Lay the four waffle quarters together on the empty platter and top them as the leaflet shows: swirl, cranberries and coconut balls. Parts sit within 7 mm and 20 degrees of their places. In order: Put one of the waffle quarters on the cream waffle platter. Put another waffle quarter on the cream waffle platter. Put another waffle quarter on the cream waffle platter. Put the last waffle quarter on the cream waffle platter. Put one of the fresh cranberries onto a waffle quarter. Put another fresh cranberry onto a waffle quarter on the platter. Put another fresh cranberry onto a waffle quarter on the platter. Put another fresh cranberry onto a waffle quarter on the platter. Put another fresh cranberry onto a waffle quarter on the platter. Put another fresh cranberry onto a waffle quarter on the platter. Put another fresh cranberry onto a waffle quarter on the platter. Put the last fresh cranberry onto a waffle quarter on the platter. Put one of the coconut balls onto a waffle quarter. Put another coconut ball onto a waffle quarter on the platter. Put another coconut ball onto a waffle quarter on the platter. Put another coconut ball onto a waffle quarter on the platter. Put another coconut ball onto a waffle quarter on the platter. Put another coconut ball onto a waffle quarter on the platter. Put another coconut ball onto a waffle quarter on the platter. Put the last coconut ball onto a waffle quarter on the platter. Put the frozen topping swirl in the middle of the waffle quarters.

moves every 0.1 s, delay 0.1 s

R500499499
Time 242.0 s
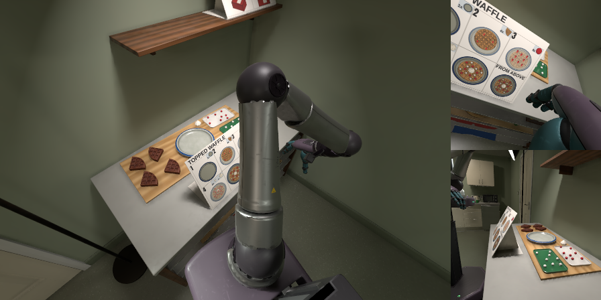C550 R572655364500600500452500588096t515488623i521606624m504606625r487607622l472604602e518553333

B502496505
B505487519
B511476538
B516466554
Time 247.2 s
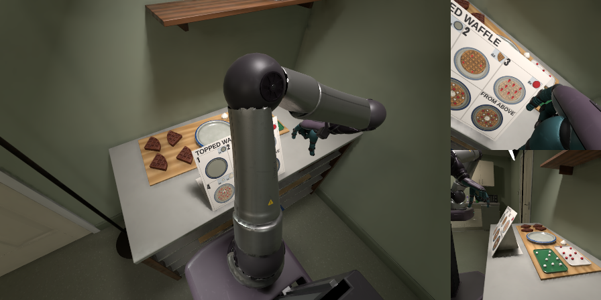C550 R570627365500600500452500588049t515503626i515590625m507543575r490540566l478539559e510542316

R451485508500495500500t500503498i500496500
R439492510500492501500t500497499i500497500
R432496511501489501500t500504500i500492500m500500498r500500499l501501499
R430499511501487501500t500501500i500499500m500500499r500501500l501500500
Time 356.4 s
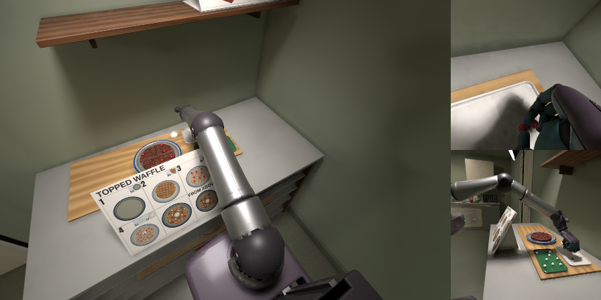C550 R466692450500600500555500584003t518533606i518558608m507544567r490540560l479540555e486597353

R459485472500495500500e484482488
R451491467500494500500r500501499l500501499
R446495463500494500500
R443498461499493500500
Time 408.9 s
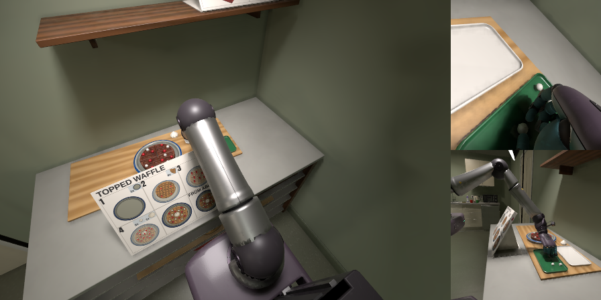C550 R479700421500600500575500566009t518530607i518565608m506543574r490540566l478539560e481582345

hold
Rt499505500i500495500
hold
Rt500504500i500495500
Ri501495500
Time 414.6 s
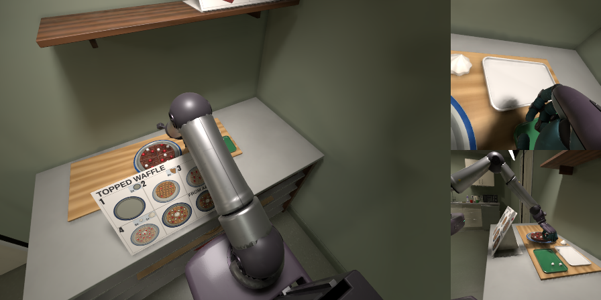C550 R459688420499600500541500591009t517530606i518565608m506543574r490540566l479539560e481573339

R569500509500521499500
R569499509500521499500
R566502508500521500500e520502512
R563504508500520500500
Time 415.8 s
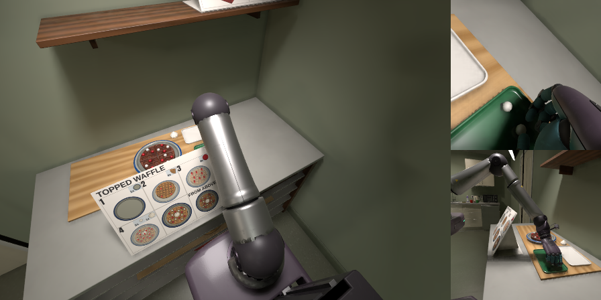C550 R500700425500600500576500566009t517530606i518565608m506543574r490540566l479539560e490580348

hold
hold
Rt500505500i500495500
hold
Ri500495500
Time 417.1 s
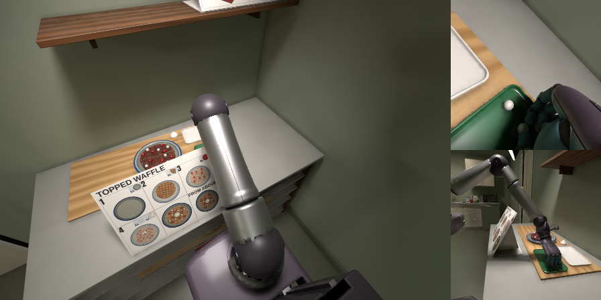C550 R500698425500600500575500566003t518533606i518558608m506543570r490540562l479539556e490579347

R484473493500495500500m500500497r500501498l500501498e502480488
R476476490500492500500e498481486
R464482485500487500500e490483484
R455488481500484500500e486485483
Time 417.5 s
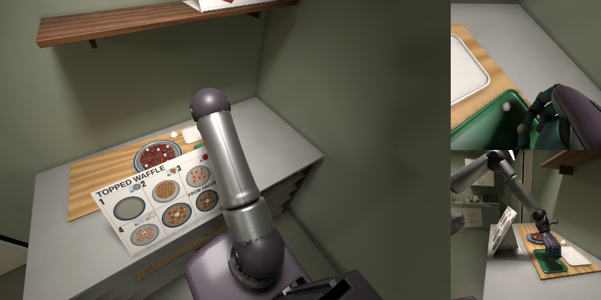C550 R494690423500600500571500570003t518533607i519558608m506543567r490541560l478540554e490572343

R448493478500481500500
R443497477500479500500
R440498476500478500500
R439499475500477500500
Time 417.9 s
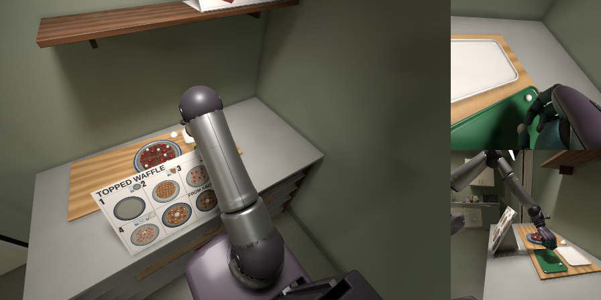C550 R477688417500600500554500584003t518533607i519558608m506543566r490541560l478540554e483568337

R439499475500477500500e482496485
R440499475500477500500
R440499475500477501500
R439499475500477501500
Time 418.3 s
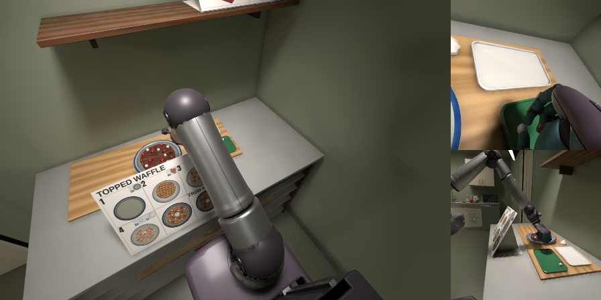C550 R456688409500600500531500595003t518533607i519558608m506543566r490541560l478540554e477567332

R439500475500478501500
R439500475500478500500e486504492
R440500475500478500500e488505494
R441500476500478500500e489507496
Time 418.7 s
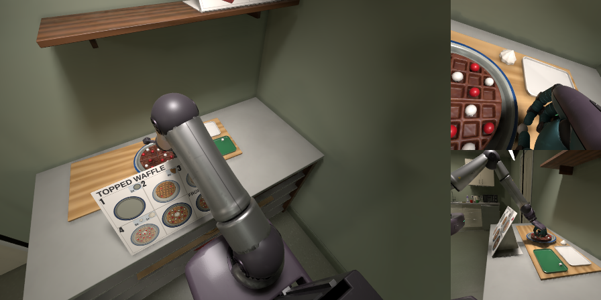C550 R436688401500600500505500600003t518533607i519558608m506543566r490541560l478540554e472568328

R446503477500481501500e487509497
R453506481500485501500
R464511485500490501500
R476513490
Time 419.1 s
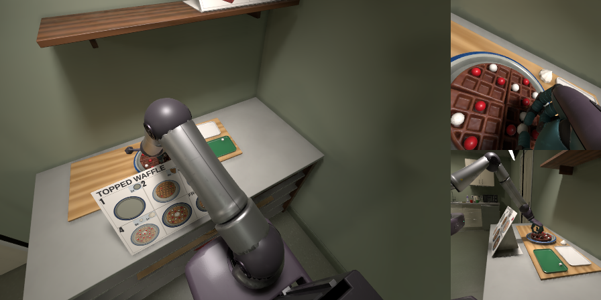C550 R418689394500600500484500599003t518533607i519558608m506543566r490541560l478540554e468571328

R488515494
R495513497500499500500
R500509499
hold
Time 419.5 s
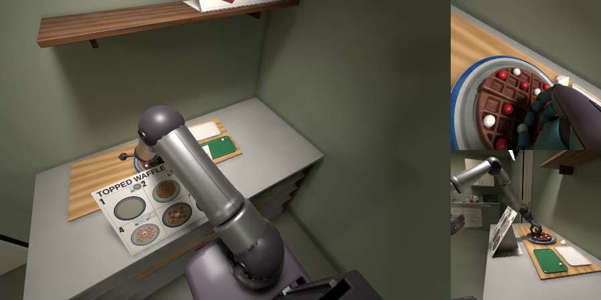C550 R413694392500600500481500598003t518533607i519558608m506543566r490541560l478540554e464575327

hold
hold
Rt500502499i500497498m500501500r500501499
Rt500501500i500499500m500501500r500500499
Rt500499500i500501500m500499500r500499500
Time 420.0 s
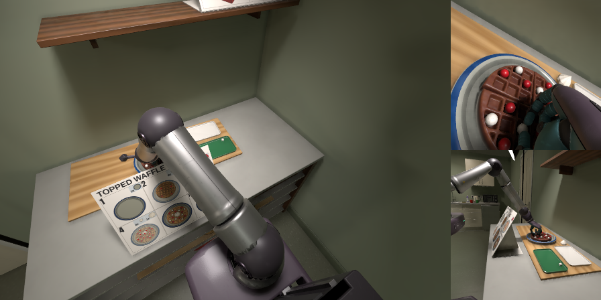C550 R413695392500600500481500598003t518533607i518558608m506544566r490542559l478540554e464575327

Rt500496500i500504500m500499500r500499501
Rt500495500i500505500
Rt500498500i499505500m500500503r500500502l500500502
Rm500500505r500499503l501498503
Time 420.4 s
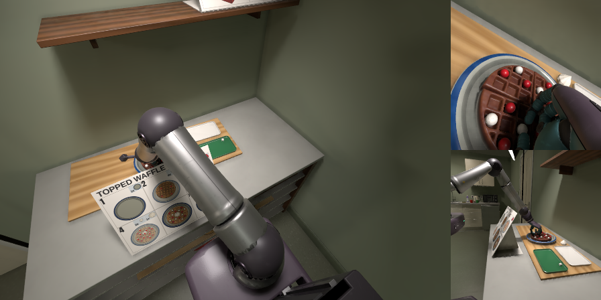C550 R413695392500600500481500598008t518529607i518562608m506543566r491541560l478540554e464575327

Rm500500506l501498503
R501498500m500501505r500499503l501499503
R501494500
R503488500i500500499r500500502
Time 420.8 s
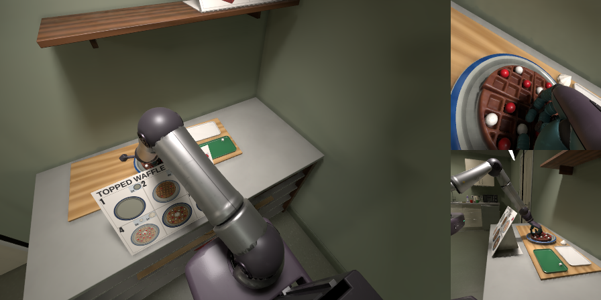C550 R413695392500600500481500598009t518530607i518564609m506543573r491539563l479538557e464575327

R510483504l500500501
R520481509500502500500r499501501l500500501
R536485518500505500500r499501501
R549489525500507500500e522488509
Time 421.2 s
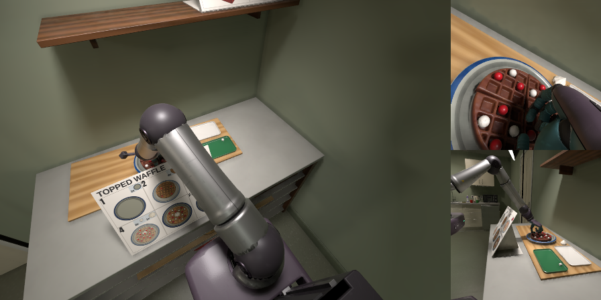C550 R416690394500600500482500598009t518530607i518564608m506544574r490540565l479539559e468571328

R559494530500510500500r500500501e523491512
R564496532500511500500e523493513
R565499532500512500500e522496514
R566499533500512500500e523498515
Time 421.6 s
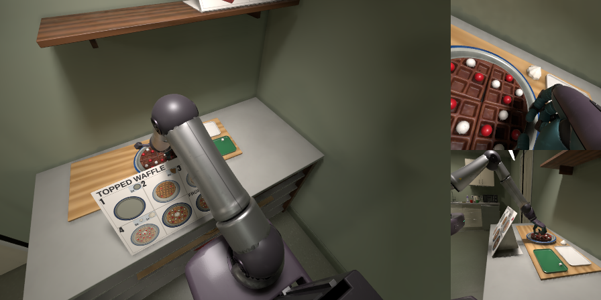C550 R435688403500600500493500600009t518530607i518564608m506544574r490540566l479539559e476568331

R565499532500512500500e524500516
R566499533500512500500e526501517
R565499533500512500500e527502518
R565499533500512500500e529504519
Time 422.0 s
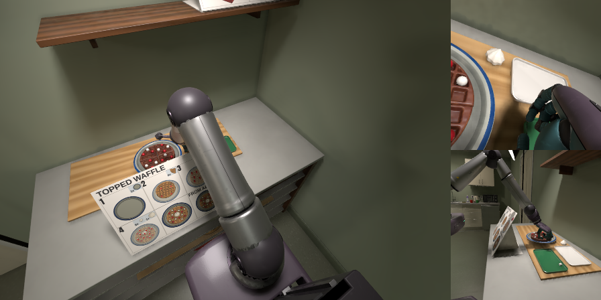C550 R456688414500600500506500600009t518530607i518564608m506544574r490540566l479539559e484568337

R565500532500512500500e530505520
R565500532501512500500e532507520
R563501532501512500500e532509520
R560503530500512500500
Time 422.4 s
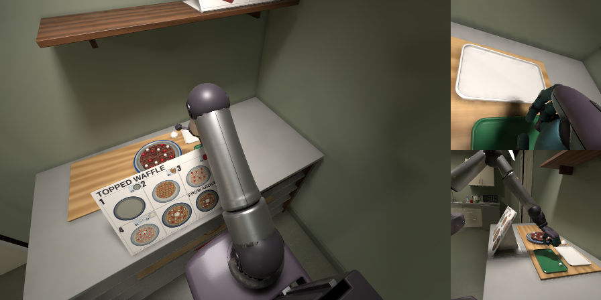C550 R477688425500600500520500598009t518530607i518564608m506544574r490540566l479539559e494570343

R553508527500510500500
R544514521500508500500
R531521514
R519524509
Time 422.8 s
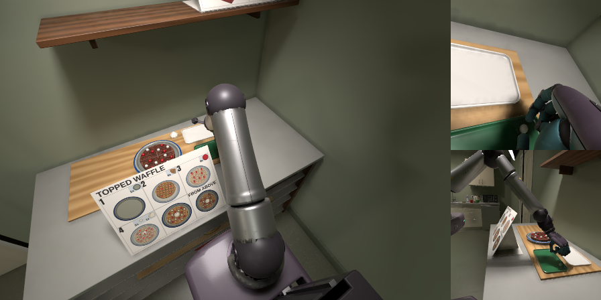C550 R494691434500600499531501595009t518530607i518564608m506544574r490540566l479539559e502575349

R510524504501501500500
R504521501
R501514500
hold
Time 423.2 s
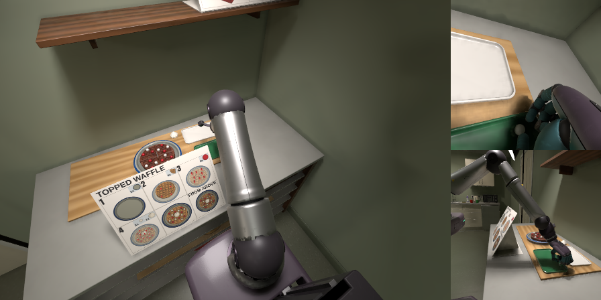C550 R498699435500600500532500595009t518530607i518564608m506544574r490540566l479539559e499581351

hold
hold
hold
Rt500505500i501495500
hold
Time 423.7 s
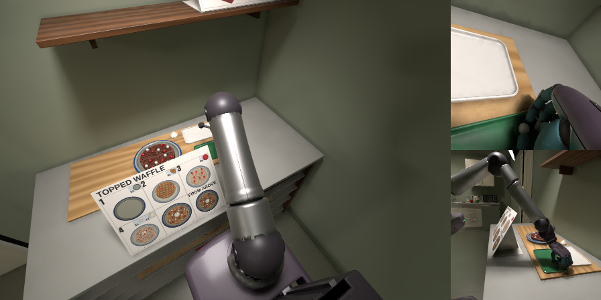C550 R498700436500600500532500595009t518530607i518564608m506544574r490540566l479539559e499581351

hold
Ri500495500
Rt500499499i500498499r500500499
Rt500500498i500497498m500500497r500500497l500501498
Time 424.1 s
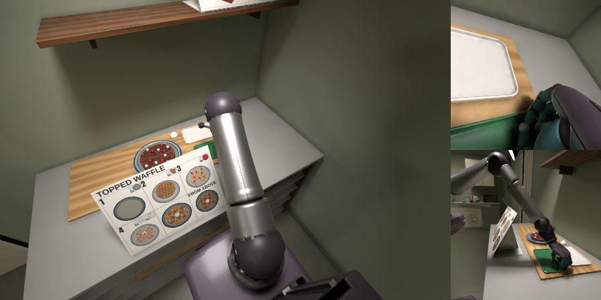C550 R498700436500600500532500595003t518534607i518559608m506544574r490540566l479539559e499581351

R501497499
R501492499t500503498i500497499m500500497r500500497l501500497
R498484498t500503499m500500497r500500497l501500498
R494476497m500500497l500500498
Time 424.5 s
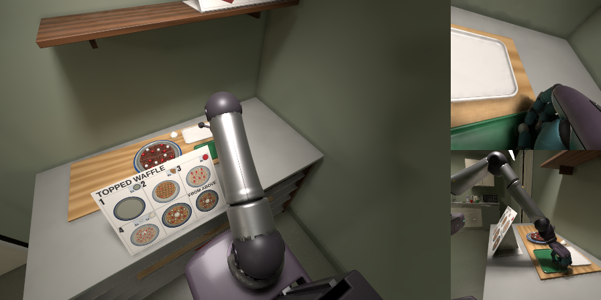C550 R498699436500600500532500595003t518533606i518559607m506544571r490540563l479539557e500580351

R486472494500499500500m500500497r500501498l500501498
R477473491500498500500m500500497r500501498e502482489
R464478486499496500500
R452485483500494500500
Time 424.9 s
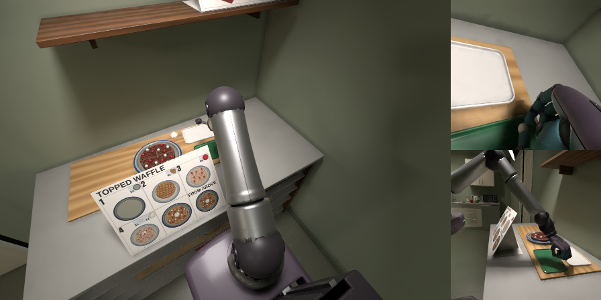C550 R493691434500600500531500595003t518534606i518559608m507544567r490541560l479540554e500573347

R443491479500493500500
R438496477500492500500
R435498475500492500500
R434500475500491500500e472501489
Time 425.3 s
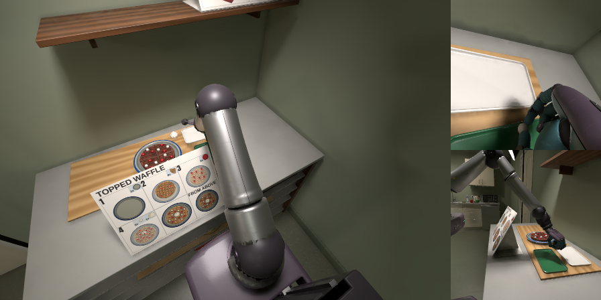C550 R474687428500600500523500597003t518534606i518559608m507544566r490541560l479540554e491571342

R433500475500492500500e474503490
R434500475500492500500
R433499475500492500500
R433499475500491500500
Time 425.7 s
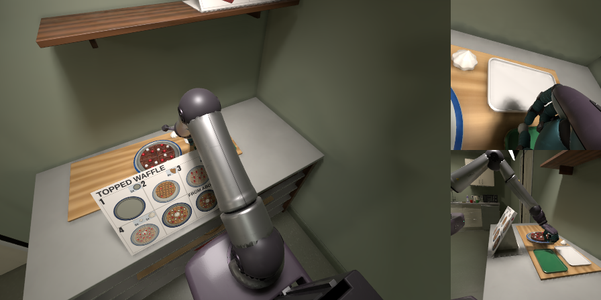C550 R452688420500600500514500599003t518534606i518559608m507544566r490541560l479540554e482572339

R433499475500491501500
R434499475500491501500
R434500475500492501500e478514494
R434500475500492500500
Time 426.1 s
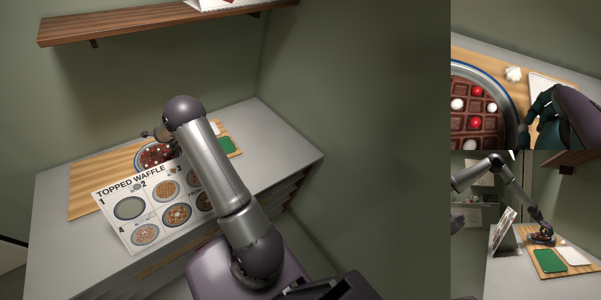C550 R429688412500600500504500600003t518534606i518559608m507544566r490541560l479540554e473575335

R437501477500492500500
R442504478500493500500
R453507482
R465512486500497501500
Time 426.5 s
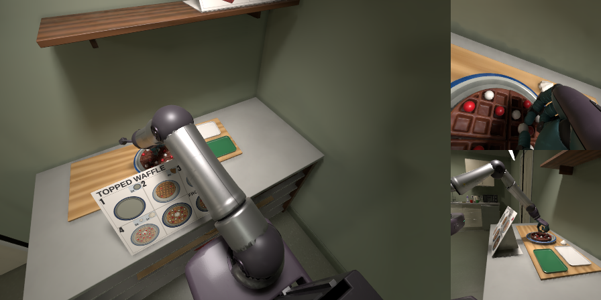C550 R409689404500600500495500600003t518534606i518559608m507544566r490541560l479540554e466582334

R480515492
R490515496
R498511499
R500506499
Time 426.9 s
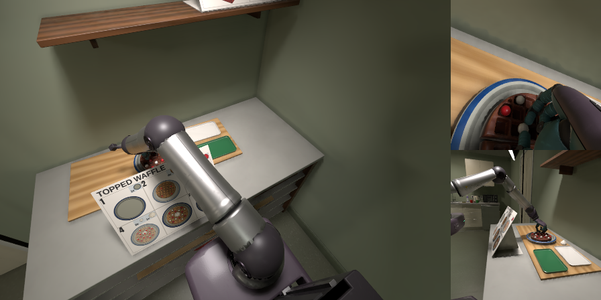C550 R401694402500600500494500600003t518534606i518559608m507544566r490541560l479540554e462587333

hold
hold
hold
Rt500502500r500501499l500500499
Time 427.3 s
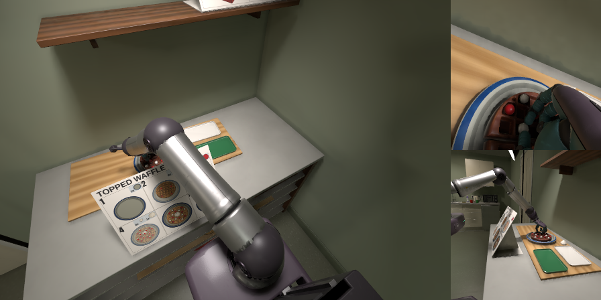C550 R401695402500600500494500600003t518534606i518559608m507544566r490541560l479540554e462587333

Rt500501500i500499500l500500499
Rt500499500i500501500r500499500l500500501
Rt500497500i499504500r500499501l500500501
Rt500496501i499504500
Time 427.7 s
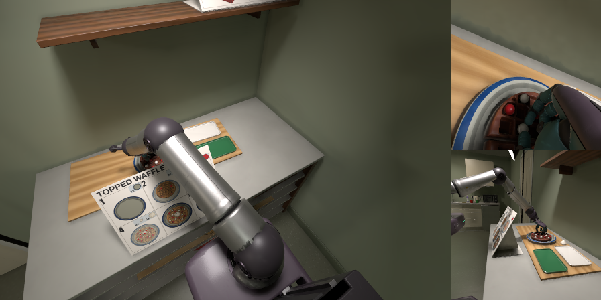C550 R401695402500600500494500600004t518533606i518560608m507544566r490540560l478540554e462587333

Rt500497500i499504500m500500503r500500502l500500502
Rm500500506r500501503l501499503
Rr500500504l501499504
R502498500i500501500m500500505r500500504
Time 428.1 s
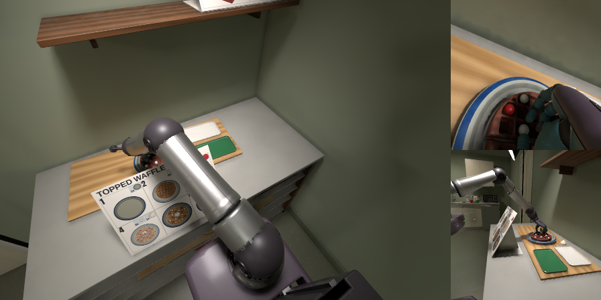C550 R401695402500600500494500600009t518530606i518564608m507544571r490541563l479539557e462587333

R502491500r500500502l500500502
R502482500r500500502
R501475499
R501474499
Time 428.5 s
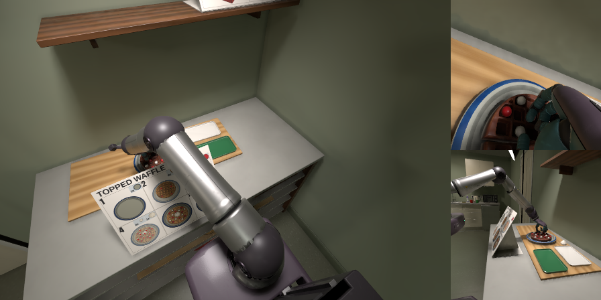C550 R401691402500600500494500600009t518530606i518564608m507544574r490540566l479539559e463584333

R501480499
hold
hold
hold
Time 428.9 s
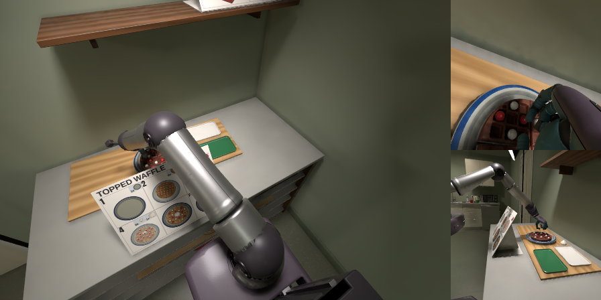C550 R401686402500600500494500600009t518530606i518564608m507544574r490540566l479539559e464582332

hold
Rt500499501i500501502
Rt500493509i498509511
Rt501479517i497525517
Rt500467516i498533513
Rt498467508i500528505
Rt498477501
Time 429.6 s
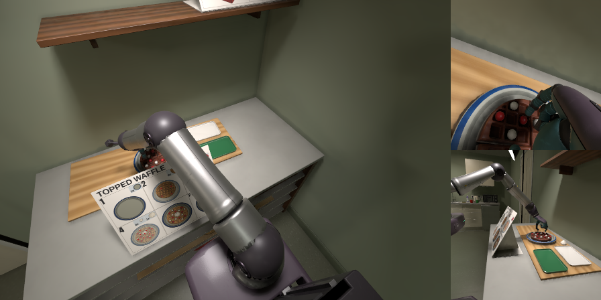C550 R401686402500600500494500600049t518504624i515594625m507544574r490540566l479539559e464582332

Rt497490499i500508499
Rt499496499
hold
hold
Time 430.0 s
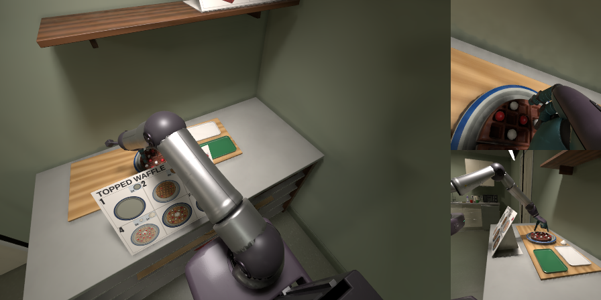C550 R401686402500600500494500600071t515488623i515604624m507544574r490540566l479539559e464582332

hold
R506499508500501500500t500514501i500491501e505505508
R511499518500503501500t500516501i500488501
R520499534500507504500t500515501i500489501
R525499545500510507500t500512500i500495499
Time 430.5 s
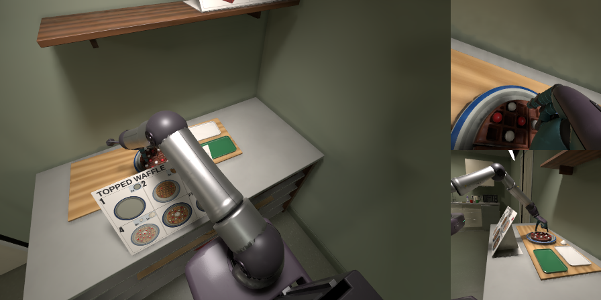C550 R403686405499600500495500600052t515501624i515593627m507544574r490540566l479539559e466583335

R531499554500514509500t500507500i500493499
R534499558501516510500t500504500i500501500
R535499560501517510500t500508500i500495500m500500499r500500499l500500499
R535501560502516510500t500501500m500500501r499500500l500500501
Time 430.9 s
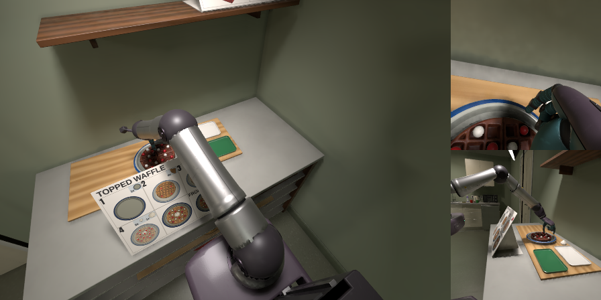C550 R412686422490599501511500599042t516509624i515589626m507544574r490540566l479539559e472588342

R533503557502515510500i500498499
R530506551503514509500i500498500r500500501l500500501
R523511540502511507500t500504500i500497500m500500499r501500500
R517516528502507504500t500512499i501490500m500500497r500500497l501500497
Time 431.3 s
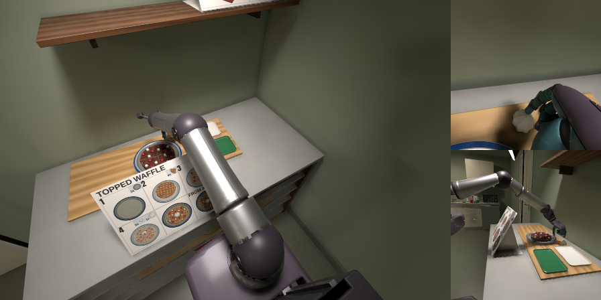C550 R422687441480598506528500596039t515511624i515585626m507544575r490540566l478539560e477598349

R510521516501504502500t500502500i500498500m499500500r500500499l501500500
R505523507t500496500i500501500m500500501r500500501
R502521502r500500502l500500501
R501518499
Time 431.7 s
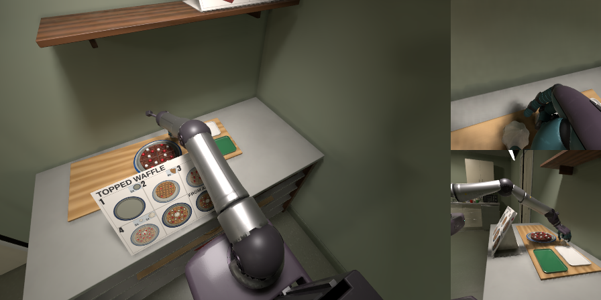C550 R425694447478597507533500595034t515514624i515582626m506544574r490540566l479539560e477607351

R501511499
hold
hold
hold
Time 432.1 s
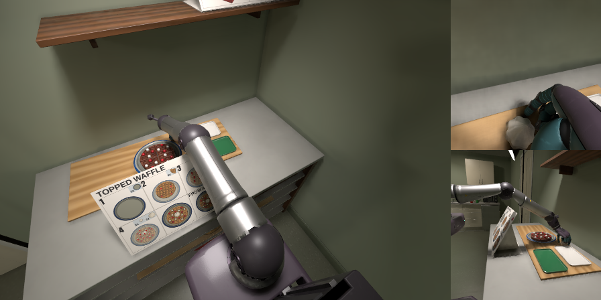C550 R425698447478597508533500595037t515511624i515582626m507544574r490540566l479539559e476609351

Rt500507500i500495500
Rt500513500i500489500
Rt500513500i500488500
Rt500502500i500498500
Rt500504499i501495499m500500498r500500498l500500499
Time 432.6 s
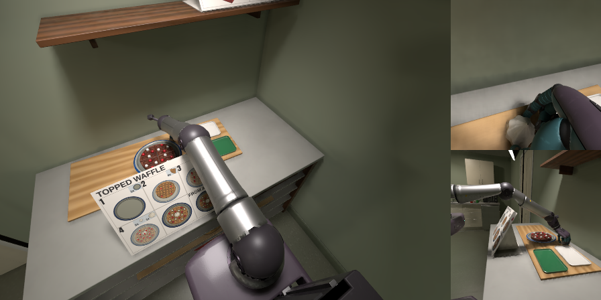C550 R425698447478597508533500595025t515520625i515575626m507544574r490540566l479539559e476609351

Rt500505498i501494498m500500497r500500497l500500497
R501497499t500508499i500491499l501500497e505501502
R501486499i500493499m500500497r500500497e506493502
R501474498m500500497r500500497l501501498e506483500
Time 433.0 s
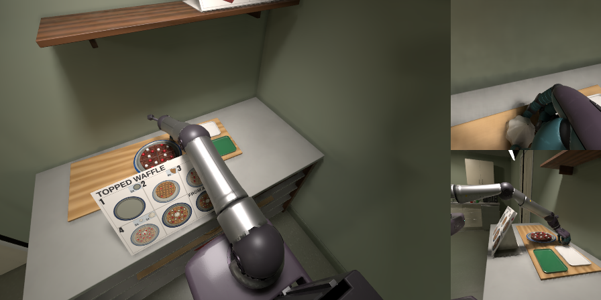C550 R425698447478597508533500595025t515519624i515574625m507544571r490540563l479539557e477609351

R500468493i501493499m500500497l500500498
R497470485m500500497r500500497l500500498
R493477472m500500497l500500498
R489483459
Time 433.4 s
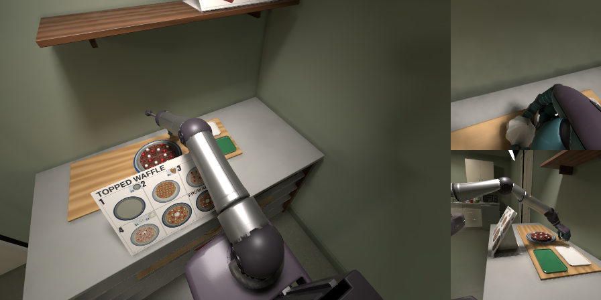C550 R424688445477597508533500594025t515520624i515574626m507544568r490540560l479540554e477598349

R486490447m500501497r500501498l500501498
R485494440
R484497436
R484499436r499501499l500501500
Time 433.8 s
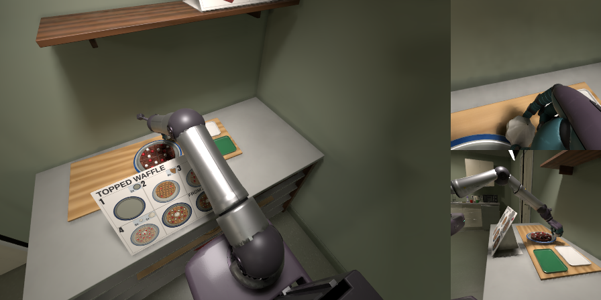C550 R419685428477597508533500595025t515520624i515574626m507545564r490541558l479541552e471584339

R485501440
R487503447
R490505458e486490480
R493508469
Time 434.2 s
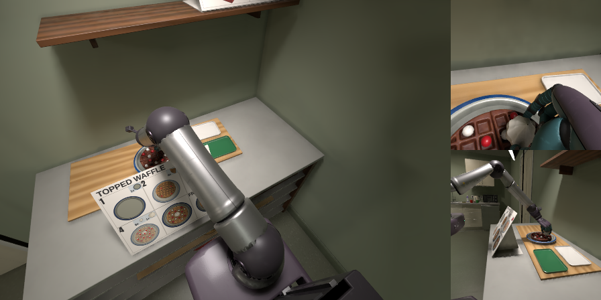C550 R414686409477597508533500595025t515520624i515574626m507545564r490542557l478541552e464577329

R497511482
R499513491
hold
R501504499
